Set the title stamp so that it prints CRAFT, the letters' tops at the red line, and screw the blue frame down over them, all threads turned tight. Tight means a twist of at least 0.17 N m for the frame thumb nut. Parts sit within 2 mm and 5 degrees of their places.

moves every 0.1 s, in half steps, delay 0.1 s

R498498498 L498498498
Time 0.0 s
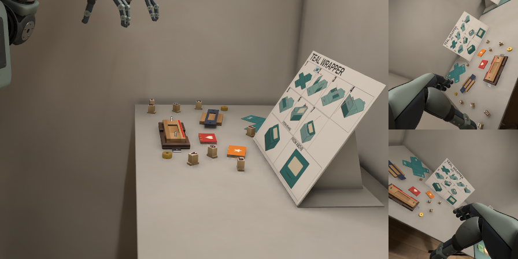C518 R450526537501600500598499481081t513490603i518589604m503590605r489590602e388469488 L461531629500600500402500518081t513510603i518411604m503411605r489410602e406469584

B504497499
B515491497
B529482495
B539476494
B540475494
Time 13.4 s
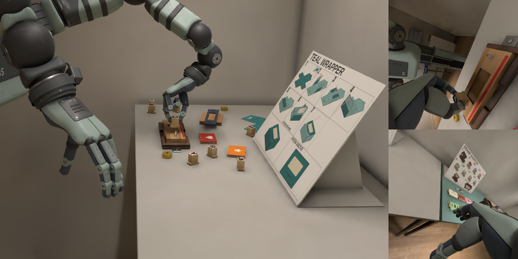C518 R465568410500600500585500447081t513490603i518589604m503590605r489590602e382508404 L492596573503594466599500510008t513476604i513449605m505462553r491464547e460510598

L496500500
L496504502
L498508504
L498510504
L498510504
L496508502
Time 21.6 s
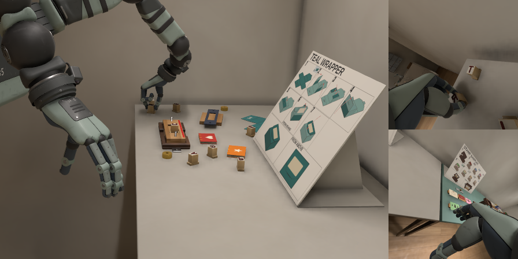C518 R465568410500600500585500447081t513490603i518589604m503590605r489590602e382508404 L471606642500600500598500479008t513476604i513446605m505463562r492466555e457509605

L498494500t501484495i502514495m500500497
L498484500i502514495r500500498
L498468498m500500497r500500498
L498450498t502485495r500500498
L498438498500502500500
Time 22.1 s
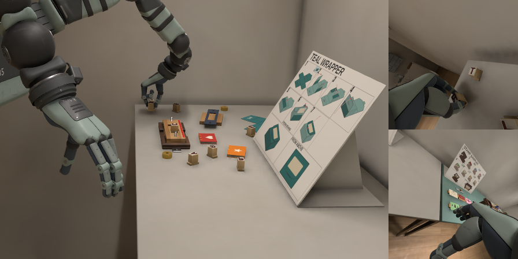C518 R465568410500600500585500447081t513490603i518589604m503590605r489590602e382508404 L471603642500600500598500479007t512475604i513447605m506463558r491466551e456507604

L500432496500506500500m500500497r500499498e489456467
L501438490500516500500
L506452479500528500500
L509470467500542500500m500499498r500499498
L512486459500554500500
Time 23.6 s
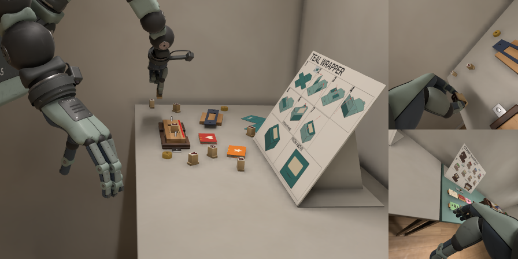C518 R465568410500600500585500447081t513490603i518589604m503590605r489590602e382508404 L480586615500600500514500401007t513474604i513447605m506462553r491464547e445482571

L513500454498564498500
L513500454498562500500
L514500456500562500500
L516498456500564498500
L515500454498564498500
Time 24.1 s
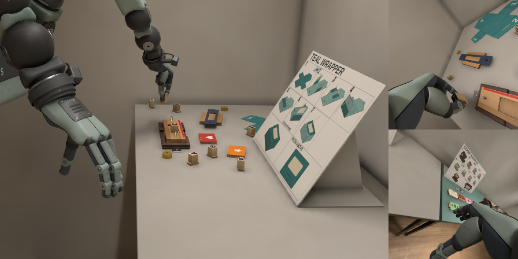C518 R465568410500600500585500447081t513490603i518589604m503590605r489590602e382508404 L484586603500600500458500409007t513474604i513447605m506462553r491464547e439478566

L513500454498562500500
L513500454500562500500
L515498454500564500500
L515500454498564500500
L514502456498562498500
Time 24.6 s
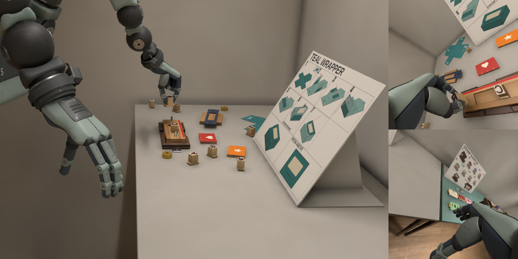C518 R465568410500600500585500447081t513490603i518589604m503590605r489590602e382508404 L488586590500600500415500447007t513474604i513447605m506462553r491464547e436475570

L510510463500552498500
L507520473500542500500
L506530481500528500500
L503538492500514500500
L500536498
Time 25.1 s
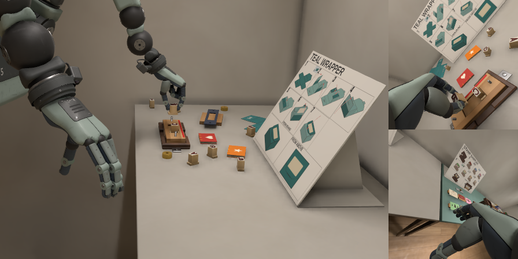C518 R465568410500600500585500447081t513490603i518589604m503590605r489590602e382508404 L491589581500600500401500487007t513474604i513447605m506462553r491464547e439477580

L498526500
L498514500
hold
L498502502
L498500502
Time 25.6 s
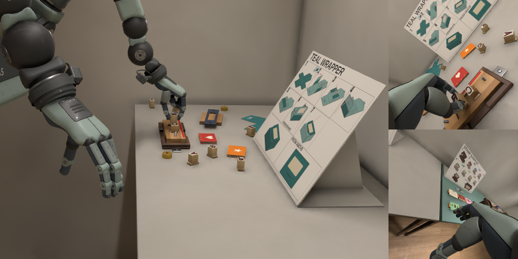C518 R465568410500600500585500447081t513490603i518589604m503590605r489590602e382508404 L491596580500600500401500489007t513474604i513447605m506462553r491464547e444481580

L498500502500502500500
hold
hold
hold
L498500500
L500502496500498498500
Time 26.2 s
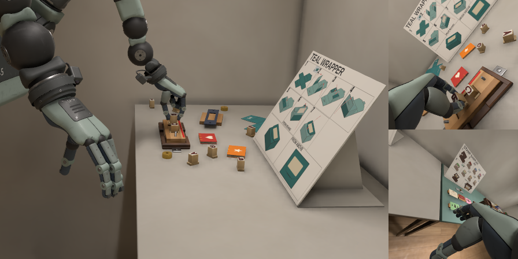C518 R465568410500600500585500447081t513490603i518589604m503590605r489590602e382508404 L491596581499600500401499490007t513474604i513447605m506462553r491464547e444481580

L499504494
L499506494
L499506494
L499504494502498498500
L499504494
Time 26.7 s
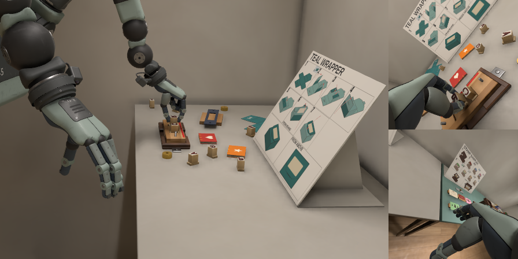C518 R465568410500600500585500447081t513490603i518589604m503590605r489590602e382508404 L491597579500600500401500489007t513474604i513447605m506462553r491464547e445482578

L499506492
L501506494
L500508498
L498510502
L498508502
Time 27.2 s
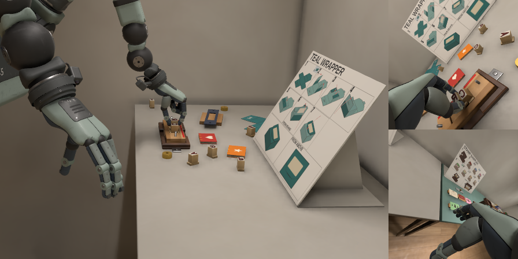C518 R465568410500600500585500447081t513490603i518589604m503590605r489590602e382508404 L492599577501600501401501488007t513474604i513447605m506462553r491464547e447484575

L500506500
L500506500
L498504500
hold
hold
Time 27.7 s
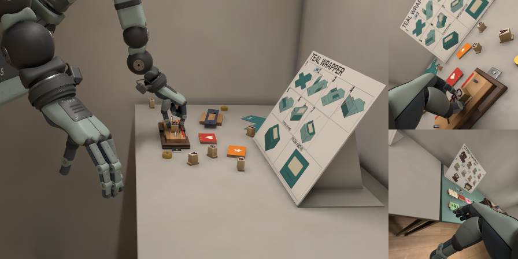C518 R465568410500600500585500447081t513490603i518589604m503590605r489590602e382508404 L492601577501600501401501488007t513474604i513447605m506462553r491464547e448485575

Lt500493498i501508498
Lt500501500i500501500
Li500499500
hold
Lt500501500i500499500
Li500499500
Lt500505500i500495500
Lt500508500i500491500m500501504r500501504
Lt500508500m500502506
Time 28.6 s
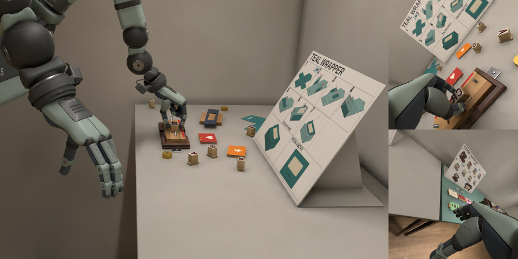C518 R465568410500600500585500447081t513490603i518589604m503590605r489590602e382508404 L492601577501600501401501488014t512479604i513443605m506462553r491464547e448485575

Lm500502506r500501504
Li500498500m500500505r500501504
Lm500499504r500501504
hold
Lr500500502
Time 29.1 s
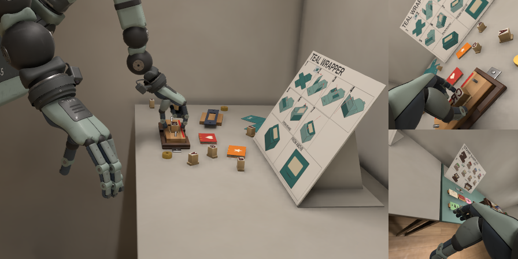C518 R465568410500600500585500447081t513490603i518589604m503590605r489590602e382508404 L492601577501600501401501488023t512485604i513436605m506463561r491466554e448485575

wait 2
L498492502
L498484502
L498468500
L500450500
L500440496500508500500
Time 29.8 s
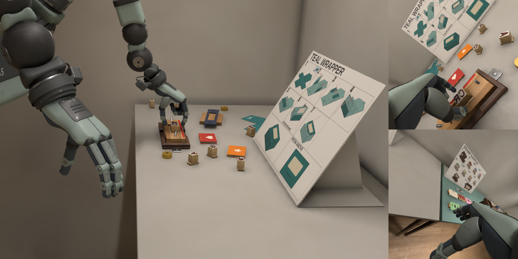C518 R465568410500600500585500447081t513490603i518589604m503590605r489590602e382508404 L492598577501600501401501488024t512486604i513436605m506463562r491466555e446483575

L501444490500520500500
L504460481500534500500
L509478473500550500500
L511492469498560500500
L511498467498564500500
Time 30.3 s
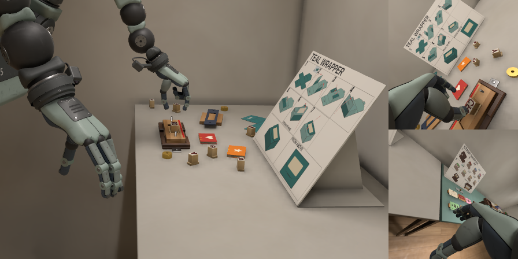C518 R464568410500600500585500447081t513490603i518589604m503590605r489590602e382508404 L493586572501600501401501511024t512486604i513436605m506463562r491466555e437475582

L510498465500566498500
L510498463500566498500
L510498463500566500500
L510500463498566500500
L510498463498566500500
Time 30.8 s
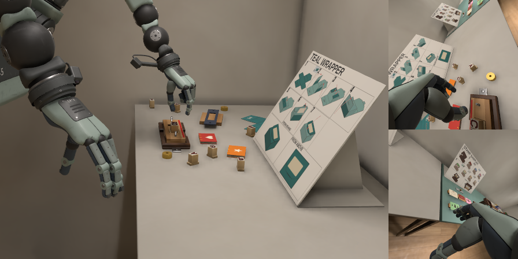C518 R465568410500600500585500447081t513490603i518589604m503590605r489590602e382508404 L496586563501600500424501565024t512486604i513436605m506463562r491466555e440480592

L510498463500564500500
L510498463500564498500
L510500463500566498500
L510500465500566500500
L510498465500564500500
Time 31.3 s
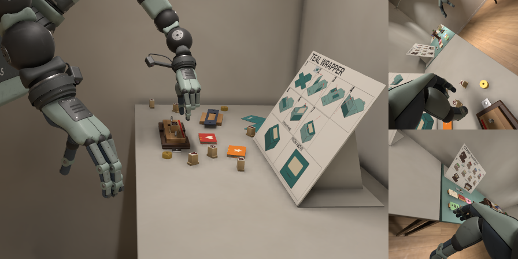C518 R465568410500600500585500447081t513490603i518589604m503590605r489590602e382508404 L499586552501600500474501596024t512486604i513436605m506463562r491466555e448488591

L510498465500564500500
L510498463500564500500
L508498463500564500500
L508498465500566500500
L510500465500566500500
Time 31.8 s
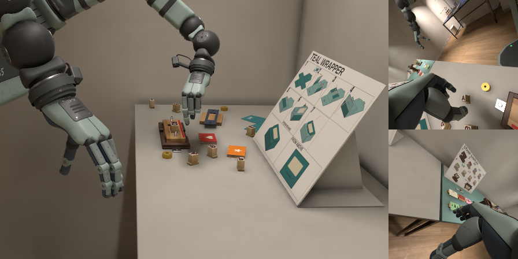C518 R465568410500600500585500447081t513490603i518589604m503590605r489590602e382508404 L502586542500600500532500595024t512486604i513436605m506463562r491466555e458499584

L511502467500562500500
L509508471500554500500
L506516477500544500500
L503528486500530500500
L499538492500516500500
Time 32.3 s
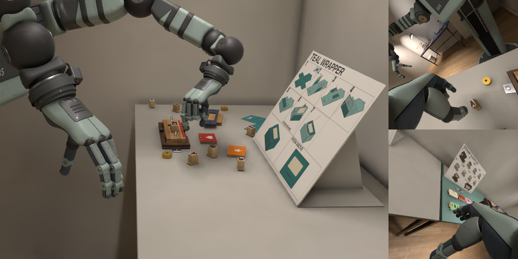C518 R465569410500600500585500447081t513490603i518589604m503590605r489590602e382508404 L504588533500600500576500565024t512486604i513436605m506463562r491466555e466518577

L498536498500506500500
L498526502
L498516502500500498500
hold
hold
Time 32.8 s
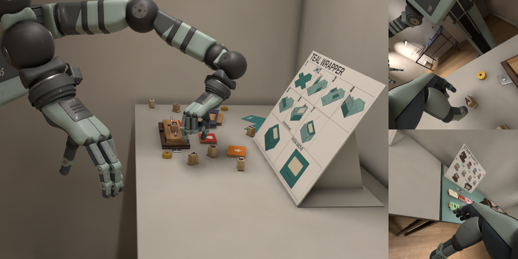C518 R465568410500600500585500447081t513490603i518589604m503590605r489590602e382508404 L505596532500600500580500559024t512486604i513436605m506463562r491466555e467525574

L496498502
hold
hold
L496510500t500499500i500502500
L494522501
L494536501500498500500t501493499i501507499m500500499r500500499
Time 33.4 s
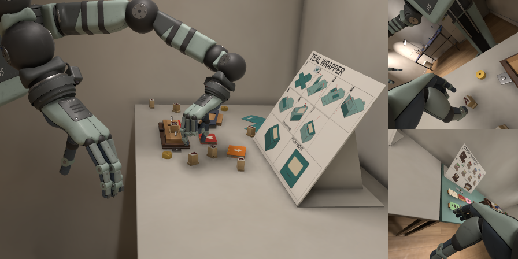C518 R465568410500600500585500447081t513490603i518589604m503590605r489590602e382508404 L504597532500600500581500559023t512485604i513437605m506463562r491466555e467526573

L494544501t500498500i500502500m499500500r501500500
L496540500t500496500i500505500
L496530502t500501501i500498501r500500501
L496516502i500499500m500500501
hold
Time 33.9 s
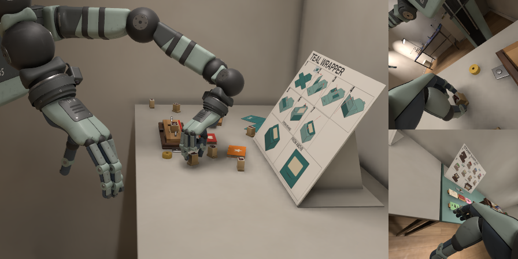C518 R465569410500600500585500447081t513490603i518589604m503590605r489590602e382508404 L504607532500600500580500560017t513482604i513440606m505463562r492466555e468532572

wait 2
Lt500497500i500501500
L498498502t500494500i500504500
hold
Lt500495500i500504500
Lt500495500i500505500
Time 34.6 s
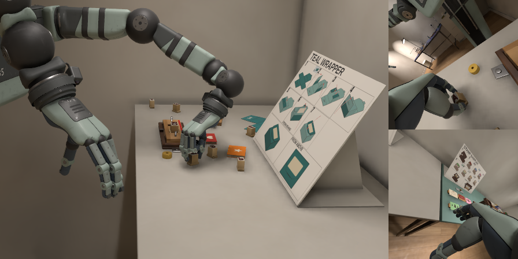C518 R465568410500600500585500447081t513490603i518589604m503590605r489590602e382508404 L504607531500600500580500560012t513477605i513443605m505463563r491466556e468532572

Lt500496500
Lt500495500i500505500
Lt500496499i500504499
Lt501490497i501509497m500500498r500500498
Lt501485494i502515494m500500497
L496498502r500500497
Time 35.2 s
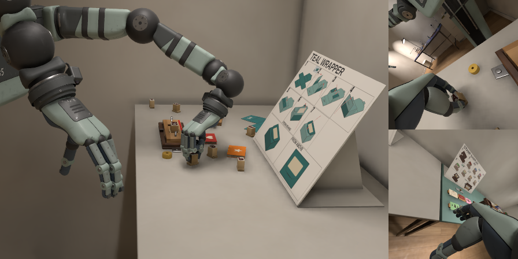C518 R465568410500600500585500447081t513490603i518589604m503590605r489590602e382508404 L504607531500600500580500560007t513474605i513446605m505463562r491466555e468532572

L496488502t501484495i502515495m500500497
L496476502r500500498
L498456502m500500497r500500498
L496440502r500500498
L496428504500498500500
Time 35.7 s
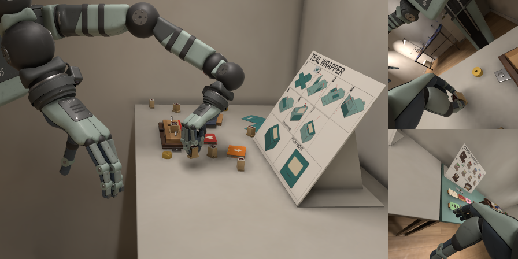C518 R465568410500600500585500447081t513490603i518589604m503590605r489590602e382508404 L504601532500600500580500560006t513473604i513446605m505463558r491466551e468529572

L495428507500492500500m500500498r500500498
L493442515500480500500
L491460525500466500500
L488478535498452502500m500500498r500499498
L486490542498442502500
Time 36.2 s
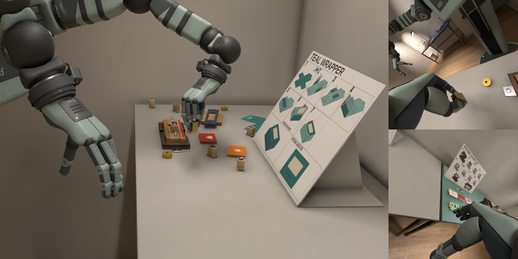C518 R465569410500600500585500447081t513490603i518589604m503590605r489590602e382508404 L503586535500600500568500574006t513473604i513446605m505463555r491466549e465513577

L485498546500438500500
L485500546500438500500
L484500544500436500500m500499499r500499499
L486500544500436500500
L487500546500436500500e463456532
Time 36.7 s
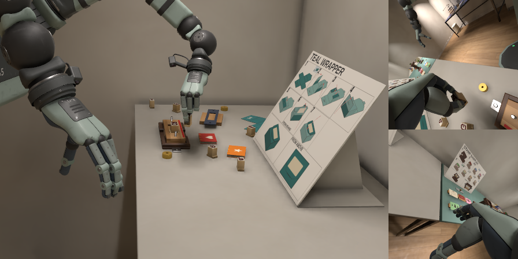C518 R465568410500600500585500447081t513490603i518589604m503590605r489590602e382508404 L500586547500600500517500599007t513473604i513446605m505462553r491464547e456496584

L485500546500436500500
L485500546500436502500
L486500544502436502500
L486500544502436500500
L487500546502438500500
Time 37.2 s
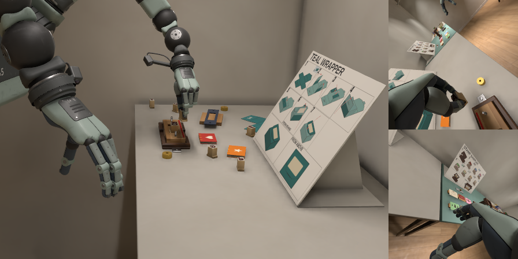C518 R465568410500600500585500447081t513490603i518589604m503590605r489590602e382508404 L497586559500600500459500591007t513473604i513446605m505462553r491464547e447486591

L487498546500438500500
L487498546500436500500
L487500546500436500500
L486500544500436500500
L486500544500436500500
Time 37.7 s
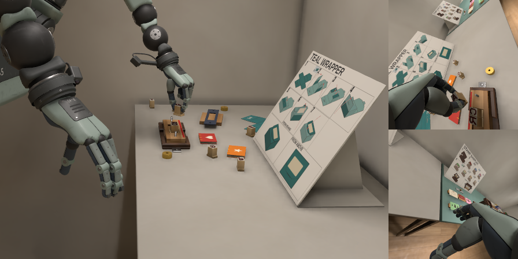C518 R465568410500600500585500447081t513490603i518589604m503590605r489590602e382508404 L494586570500600500415500553007t513473604i513446605m505462553r491464547e439479593

L486500544502436500500
L486502544502438502500
L488506541500442500500
L489516533500454500500
L493528525500466500500
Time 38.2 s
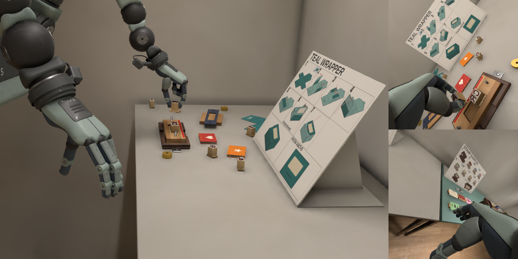C518 R465568410500600500585500447081t513490603i518589604m503590605r489590602e382508404 L491587581501600500400501501007t513473604i513446605m505462553r491464547e436475585

L495538515500480500500
L497542506
L498534502
L498520502
L498508502500500500500
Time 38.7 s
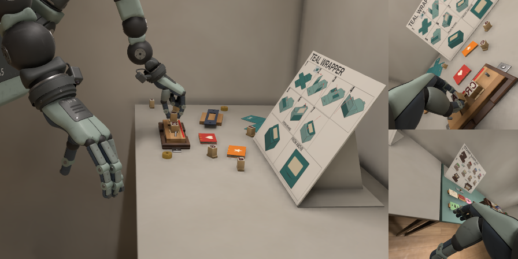C518 R465568410500600500585500447081t513490603i518589604m503590605r489590602e382508404 L491596584500600500401500489007t513473604i513446605m505462553r491464547e444481581

L498504502
hold
L498500500
hold
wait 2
L498500498
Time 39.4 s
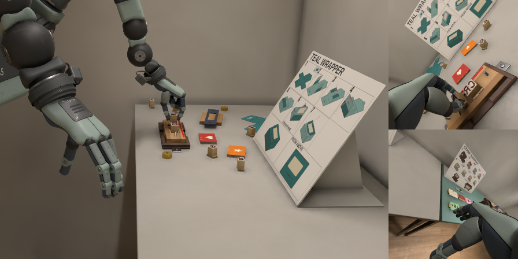C518 R465568410500600500585500447081t513490603i518589604m503590605r489590602e382508404 L491597584500600500401500489007t513473604i513446605m505462553r491464547e445482581

L500502496500498500500
L499504494
L499504494500498498500
L497504494
L497506494
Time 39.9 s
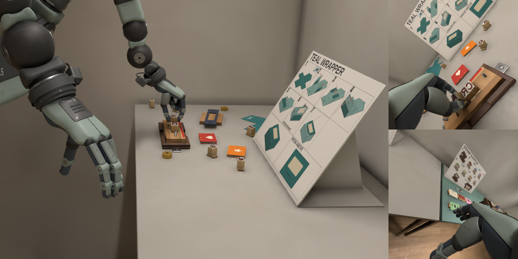C518 R465568410500600500585500447081t513490603i518589604m503590605r489590602e382508404 L491598582501600500401501488007t513473604i513446605m505462553r491464547e446483579

L498508496
L500508500
L500508500
L498508500
L498506500
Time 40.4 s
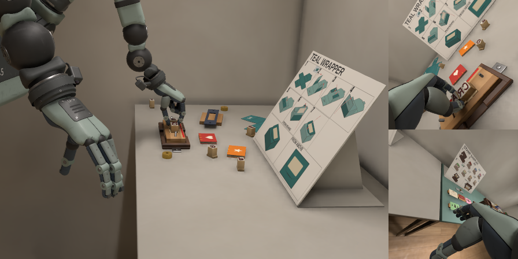C518 R465568410500600500585500447081t513490603i518589604m503590605r489590602e382508404 L491600581501600500401501488007t513473604i513446605m505462553r491464547e447484578

L498506500
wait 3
Lt501492498i501508498
Lt499500500i500501500
Lt500501500i500499500
hold
Lt500501500i500499500
Li500499500
Lt500505500i500495500
Lt500509500i500492500m500499503r500501504
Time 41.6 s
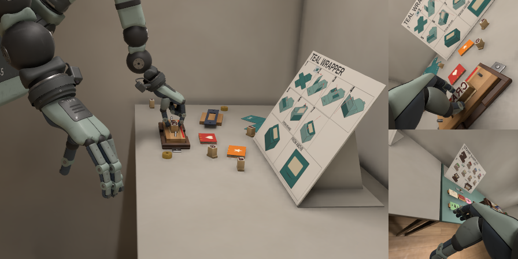C518 R465568410500600500585500447081t513490603i518589604m503590605r489590602e382508404 L491601581501600500401501488010t512476605i512444605m505462553r491464547e448485578

Lt500510500i500492500m500502506r500502505
Lm500502506r500502506
Li500498500m500500505r500501505
Lm500500504
Lr500500502
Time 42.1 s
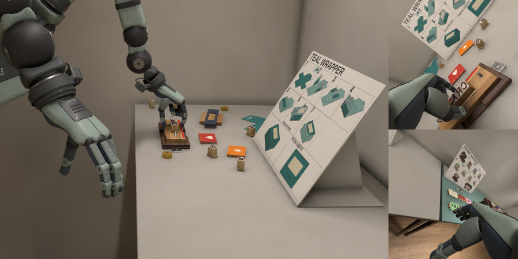C518 R465568410500600500585500447081t513490603i518589604m503590605r489590602e382508404 L491601581501600500401501488024t512486605i512435605m505463559r491466553e448485578

hold
Lm500500501
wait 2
L498498502
L498494502
L498486502
L498470502
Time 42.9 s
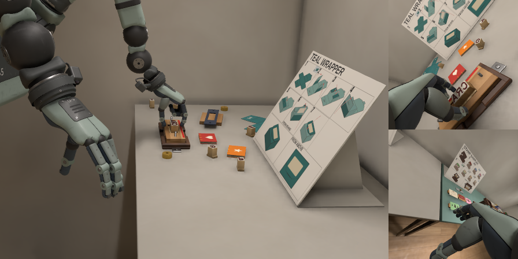C518 R465568410500600500585500447081t513490603i518589604m503590605r489590602e382508404 L491600581501600500401501488025t512486605i512435605m505463562r491466555e448485578

L498452502500498500500
L497444508500492500500
L498446518500484500500
L499458532500472500500
L501476546500456500500
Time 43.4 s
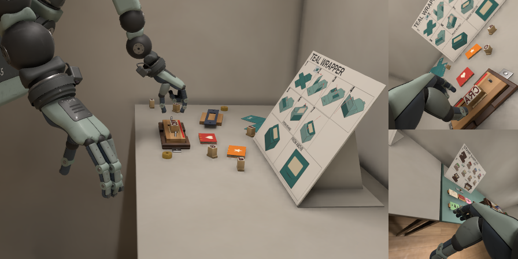C518 R464568410500600500585500447081t513490603i518589604m503590605r489590602e382508404 L491589583501600500402501482025t512486605i512435605m505463562r491466555e439477577

L500490558500446500500
L499496564500440502500
L499498566500438502500
L499500568500438500500
L499500568500436500500
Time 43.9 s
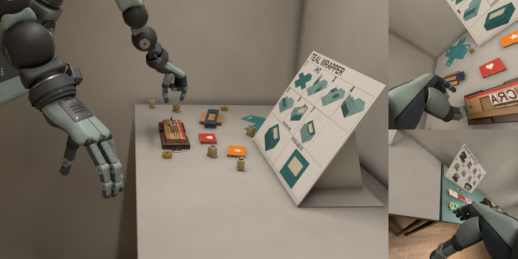C518 R465569410500600500585500447081t513490603i518589604m503590605r489590602e382508404 L491586597500600500421500439025t512486605i512435605m505463562r491466555e438477571

L497500569500436500500
L499500566502438500500
L499502566502438500500
L499502566500436500500
L497500569500436500500
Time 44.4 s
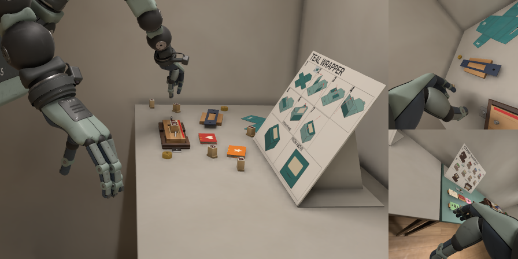C518 R465568410500600500585500447081t513490603i518589604m503590605r489590602e382508404 L491586614500600501466501406025t512486605i512435605m505463562r491466555e445482571

L497500569500438502500
L499500566500438502500
L499500566500438500500
L499500566500438500500
L497500567500438500500
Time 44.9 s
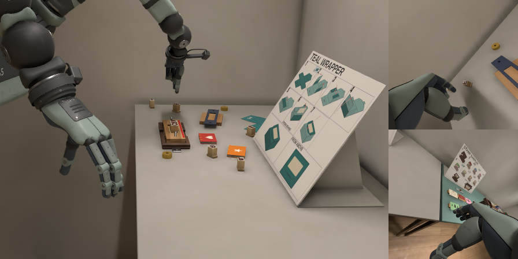C518 R465568410500600500585500447081t513490603i518589604m503590605r489590602e382508404 L492586631500600500522501403025t512486605i512435605m505463562r491466555e452490580

L497502565500440500500
L498510557500448500500
L498522542500460500500
L497530528500474500500
L497536514500488500500
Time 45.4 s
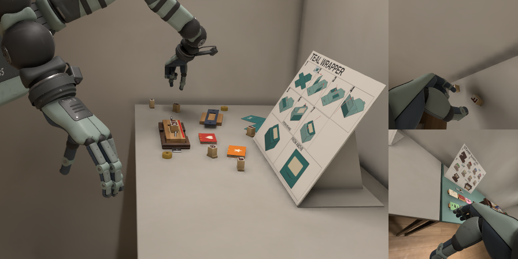C518 R465568410500600500585500447081t513490603i518589604m503590605r489590602e382508404 L492588646499600500566500425025t512486605i512435605m505463562r491466555e459503590

L498534504
L498524500
L498512498500500498500
L498506498
hold
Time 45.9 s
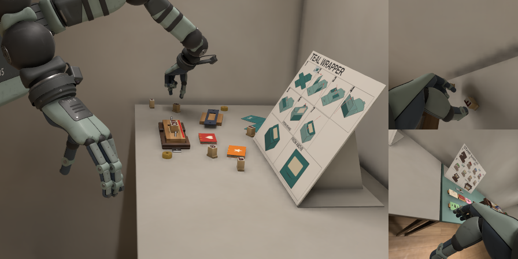C518 R465568410500600500585500447081t513490603i518589604m503590605r489590602e382508404 L492596648500600500570500428025t512486605i512435605m505463562r491466555e461509593

hold
hold
L500508500t500496500i500504500
L500518500t501495499
L500532502t500498500i500501500
L500540502t500498500i500502500
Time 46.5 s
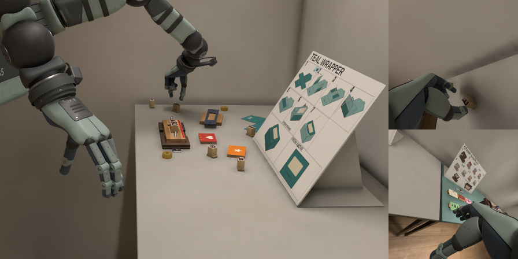C518 R465568410500600500585500447081t513490603i518589604m503590605r489590602e382508404 L492598648500600500570500428021t512484605i513438605m505463562r491466555e462511594

L500536500502500500500i500501500
L498526500t500499500
L498512500
hold
hold
